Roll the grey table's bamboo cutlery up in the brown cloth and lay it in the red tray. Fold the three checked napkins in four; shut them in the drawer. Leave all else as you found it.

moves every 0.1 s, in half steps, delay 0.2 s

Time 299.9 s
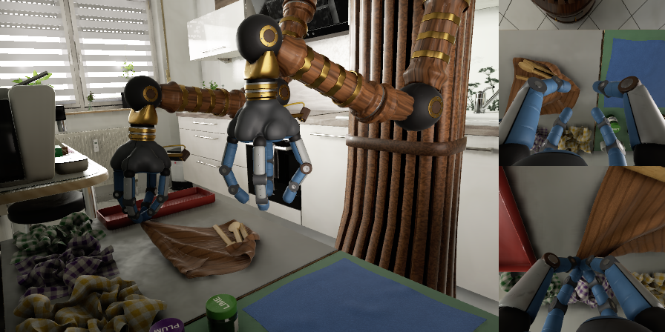C513 R430569439488599491486489402007t500486677i507499674m500513675r490501675e518504517 L504550406500600500599500485064t500542679i542500679m500458679r458500679e595515449

R477486513494500507500
R477482513494500507500
R477482511494500507500
R478482510494500509500
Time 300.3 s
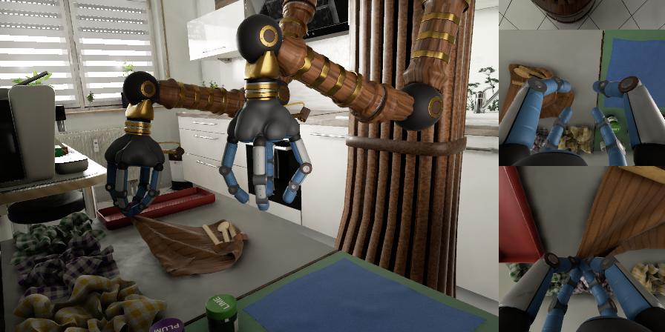C513 R425565441482598487486484402007t500486677i507499674m500513675r490501675e518505519 L504550406500600500599500485064t500542679i542500679m500458679r458500679e595515449

R479482510494500509500
R481480510494500507500
R483480511494500507500
R486480509494500507500
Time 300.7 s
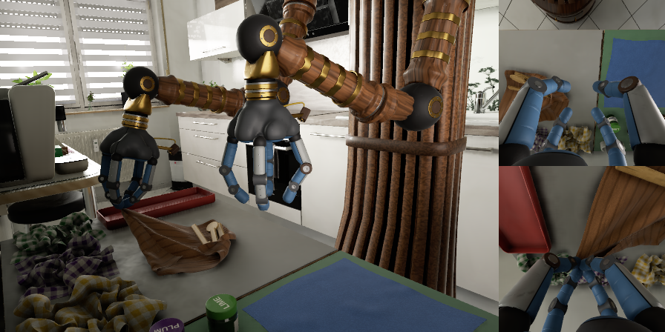C513 R419561442477596483488479403007t500486677i507499674m500513675r490501675e518506521 L504550406500600500599500485064t500542679i542500679m500458679r458500679e595515449

R490478508494500507500
R492478507494500507500
R497480505494500509500
R499478504494500509500
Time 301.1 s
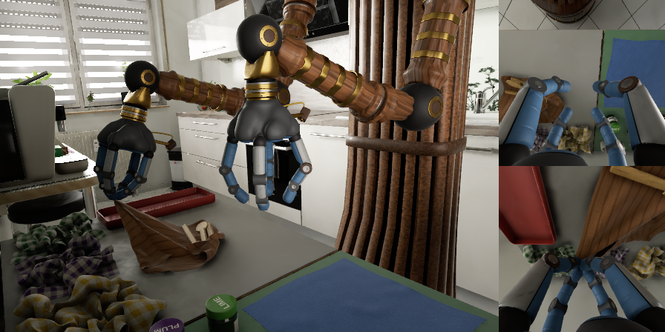C513 R416556444472594479489475404007t500486677i507499674m500513675r490501675e519507523 L504550406500600500599500485064t500542679i542500679m500458679r458500679e595515449

R501478504494500509500
R501478504494500509500
R501476504494500509500
R501474504492500507500
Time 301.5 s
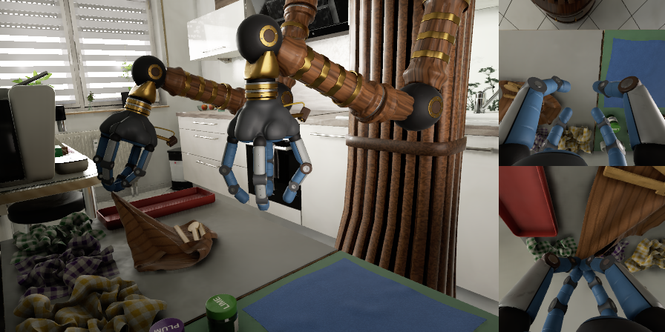C513 R416550444465590474491469405007t500486677i507499674m500513675r490501675e522510527 L504550406500600500599500485064t500542679i542500679m500458679r458500679e595515449

R503476505492500507500
R501474504494500509500
R501474504494500509500
R501474506494500509500
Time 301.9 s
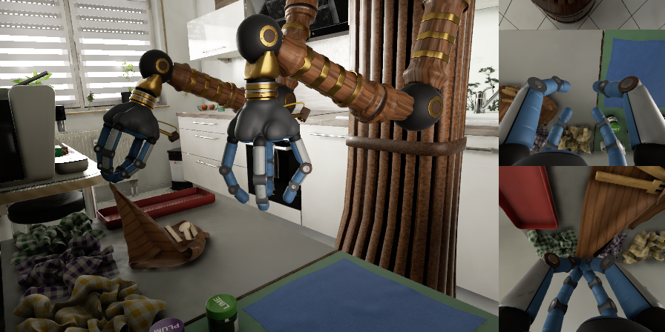C513 R416545444460587470493465407007t500486677i507499674m501513675r490501675e524511529 L504550406500600500599500485064t500542679i542500679m500458679r458500679e595515449

R501474506494500509500
R503472505494500509500
R503470505492500509500
R503472507492500507500
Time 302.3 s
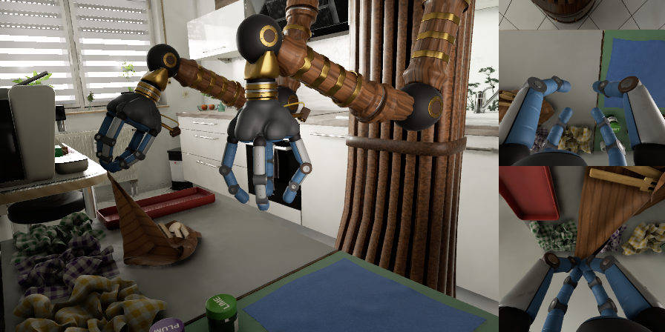C513 R416538444454583467496460408007t500486677i507499674m500513675r490501675e526513532 L504550406500600500599500485064t500542679i542500679m500458679r458500679e595515449

R503474507494500507500
R503476505494500507500
R503482505
R501490504497500503500
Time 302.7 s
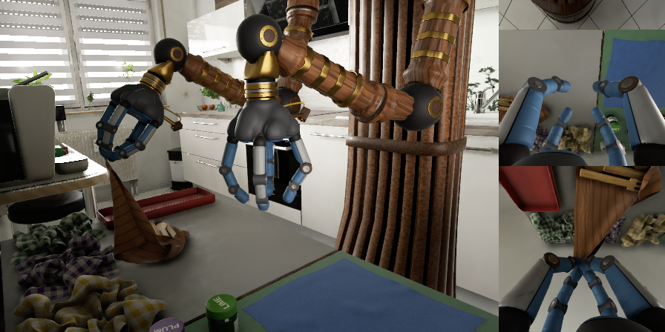C513 R416532445450578463498456410007t500486677i507499674m501513675r490501675e528514534 L504550406500600500599500485064t500542679i542500679m500458679r458500679e595515449

R501496504
hold
hold
R500500502
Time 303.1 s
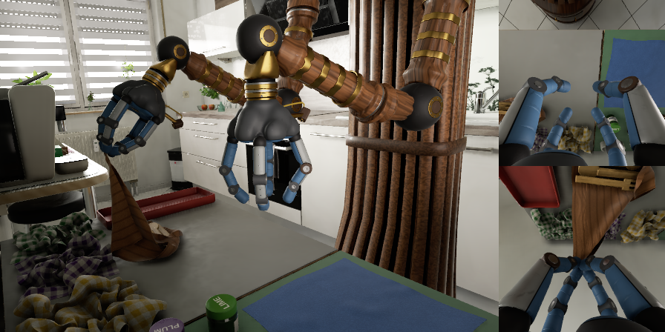C513 R416530445448576462499454411007t500486677i507499674m501513675r490501675e529514535 L504550406500600500599500485064t500542679i542500679m500458679r458500679e595515449

hold
hold
hold
hold
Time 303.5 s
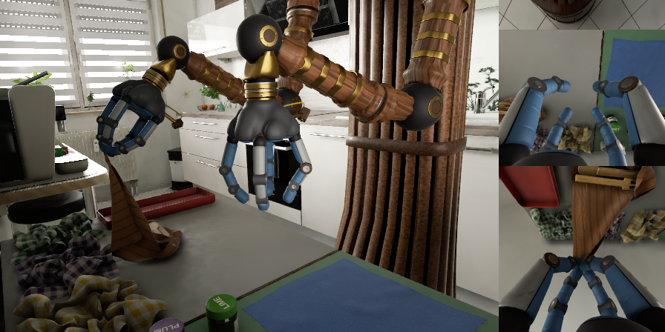C513 R416529445448576461499454411007t500486677i507499674m500513675r490501675e529514535 L504550406500600500599500485064t500542679i542500679m500458679r458500679e595515449

R499498504
R500494502
R500492500498500502500
R498490500497500503500
R498486500497500503500
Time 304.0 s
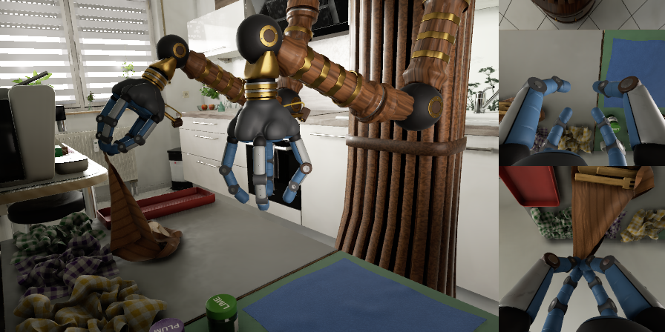C513 R416528444448576461499454411007t500486677i507499674m500513675r490501675e529514535 L504550406500600500599500485064t500542679i542500679m500458679r458500679e595515449

R498484500497500503500
R498484498497500505500
R498484498497500505500
R498484498497502503500
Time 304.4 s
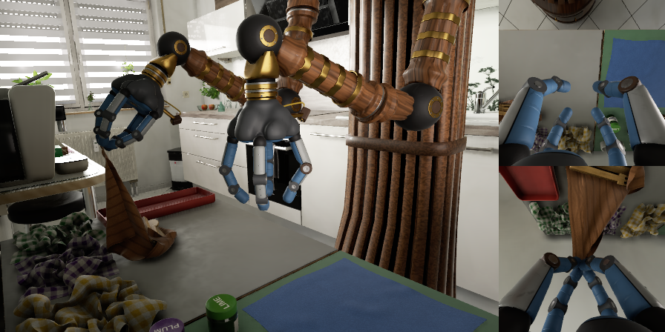C513 R415525444446574460500452412007t500486677i507499674m500513675r490501675e529514535 L504550406500600500599500485064t500542679i542500679m500458679r458500679e595515449

R498484498495502503500
R500484498495500505500
R500484498497500505500
R500484498497500503500
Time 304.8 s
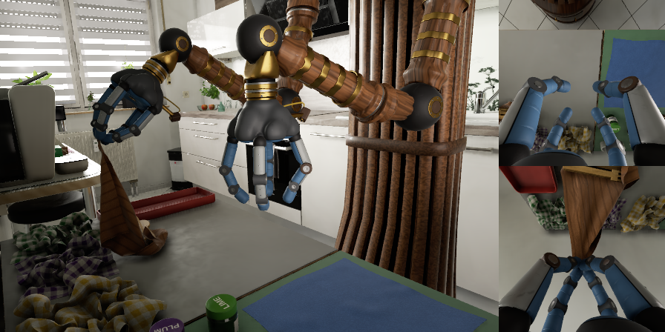C513 R415521442443571458501450413007t500486677i507499674m501513675r490501675e529514534 L504550406500600500599500485064t500542679i542500679m500458679r458500679e595515449

R498484498497500503500
R498484498497500505500
R500484498497500505500
R502484500495500503500
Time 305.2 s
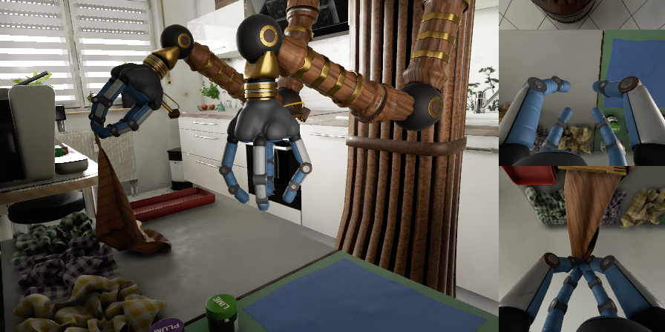C513 R414517441441568457503449414007t500486677i507498674m501513675r490501675e529514534 L504550406500600500599500485064t500542679i542500679m500458679r458500679e595515449

R500484498495500503500
R500484498497500505500
R501484496497500505500
R502484498497500503500
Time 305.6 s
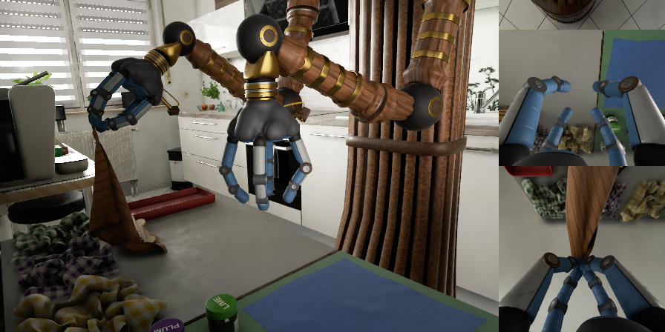C513 R414513440439565455505446416007t500486677i507498674m501513675r490501675e529514534 L504550406500600500599500485064t500542679i542500679m500458679r458500679e595515449

R502484498497500503500
R503484497497500503500
R503484497497500505500
R503484497495500505500
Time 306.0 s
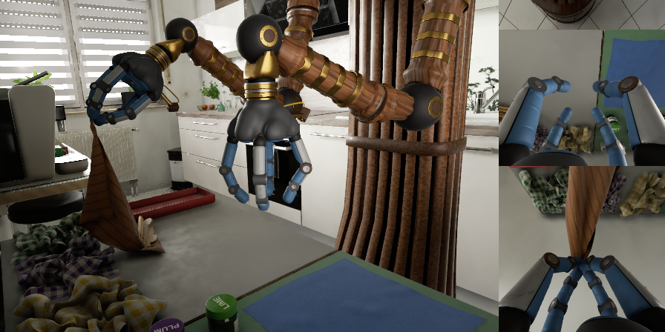C513 R415510438437562454506445417007t500486677i507498674m501513675r490501675e530514534 L504550406500600500599500485064t500542679i542500679m500458679r458500679e595515449

R505486497495500503500
R505486497497500503500
R503488497497500503500
R502492498
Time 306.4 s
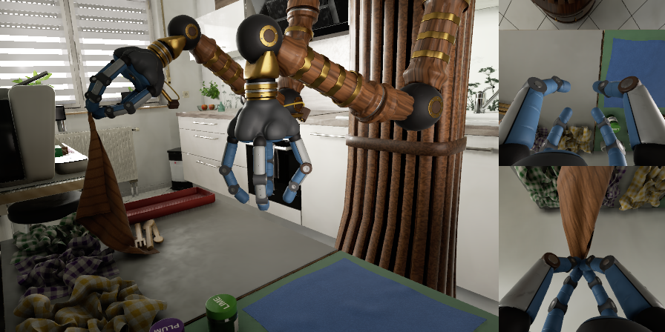C513 R415505437435559452508443418007t500486677i507498674m501513675r490501675e530514534 L504550406500600500599500485064t500542679i542500679m500458679r458500679e595515449

R502494502500500502500
hold
hold
hold
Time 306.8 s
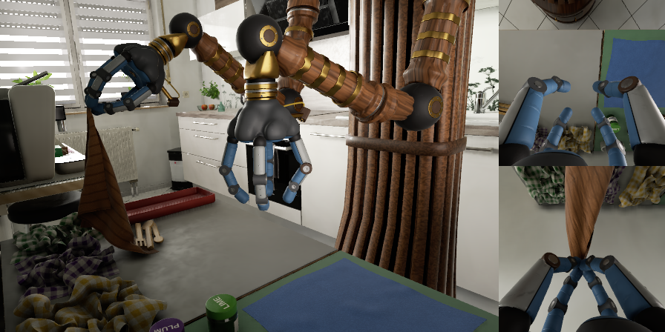C513 R416504436434558452509442419007t500486677i507498674m501513675r490501675e530514534 L504550406500600500599500485064t500542679i542500679m500458679r458500679e595515449

hold
hold
R502500502
hold
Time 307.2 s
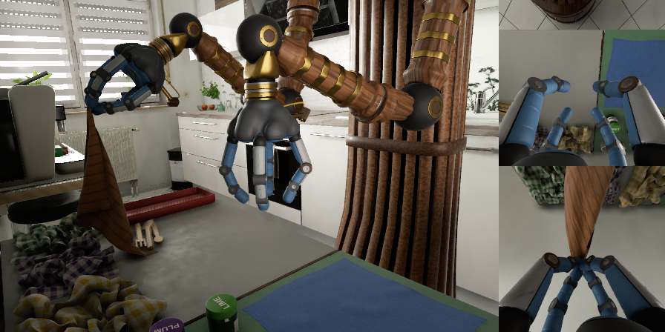C513 R416504436434558452509442419007t500486677i507498674m501513675r490501675e530514534 L504550406500600500599500485064t500542679i542500679m500458679r458500679e595515449

hold
hold
hold
hold
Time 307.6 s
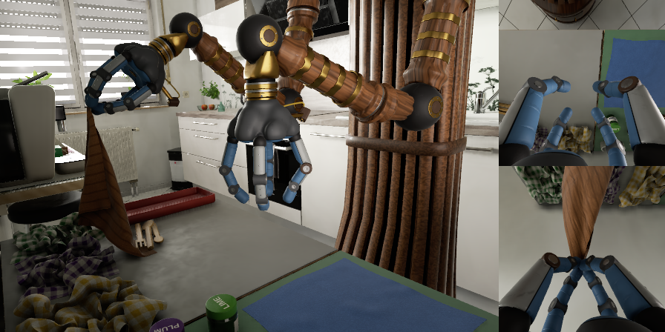C513 R416504436434558452509442419007t500486677i507498674m501513675r490501675e530514534 L504550406500600500599500485064t500542679i542500679m500458679r458500679e595515449

hold
hold
hold
hold
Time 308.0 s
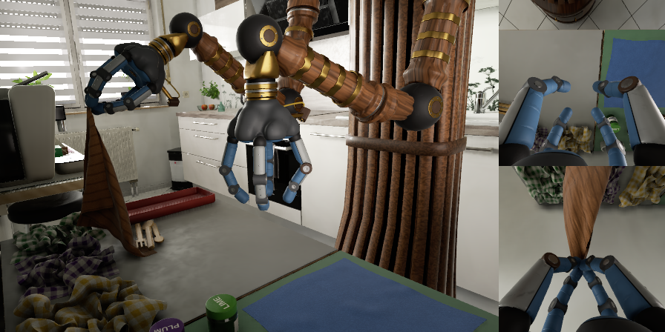C513 R416504436434558452509442419007t500486677i507498674m501513675r490501675e530514534 L504550406500600500599500485064t500542679i542500679m500458679r458500679e595515449

hold
hold
hold
hold
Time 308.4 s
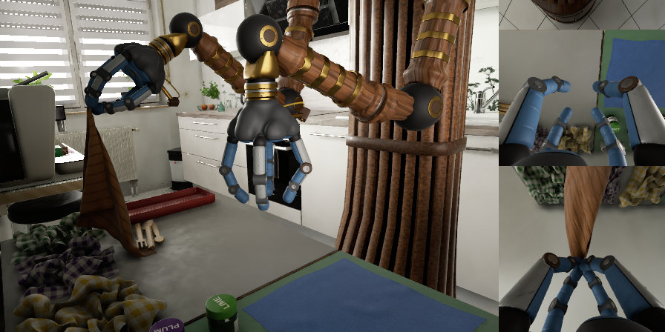C513 R416504436434558452509442419007t500486677i507498674m501513675r490501675e530514534 L504550406500600500599500485064t500542679i542500679m500458679r458500679e595515449

hold
hold
hold
hold
